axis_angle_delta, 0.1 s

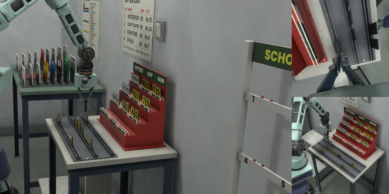R 401 316 40, 0 -1 -100, -96 -29 0, 3. Base. Camera 509 -1495 572, 10 97 -24, 99 -9 5

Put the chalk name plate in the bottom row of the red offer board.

position: 0.1 0.0 1.1; gripper: 0.0
